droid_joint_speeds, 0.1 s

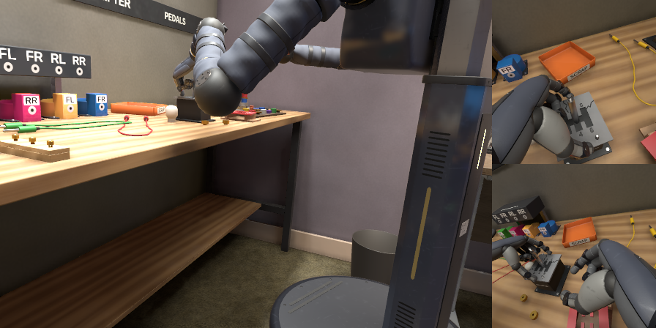R joints 65 34 -74 90 100 -33 32, 562 40 893, -33 75 -57, 91 41 0, 18, tips 15 24 124, 15 70 125, 6 44 74, -10 40 66, -21 39 60. L joints 23 33 -20 116 25 -80 66, 567 201 837, 19 -42 -89, -91 -42 0, 53, tips 15 0 124, 15 -93 125, 6 -43 74, -10 -40 66, -21 -39 59. Torso joints 608. Base. Camera -369 846 882, 71 -67 -22, -67 -74 7

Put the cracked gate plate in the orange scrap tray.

[0.00, -0.01, 0.00, -0.01, 0.01, -0.01, -0.01, 0.82, 0.000, 0.000, 0.000, 0.000, 0.000, 0.000, 0.000, 0.000, 0.000, 0.000, 0.000, 0.000, 0.000, 0.000, 0.000, 0.01, -0.01, -0.01, -0.04, -0.01, 0.02, -0.01, 0.45, 0.000, 0.000, 0.000, 0.000, 0.000, 0.000, 0.000, 0.000, 0.000, 0.000, 0.000, 0.000, 0.000, 0.000, 0.000, -0.001, 0.000, 0.000, 0.00]
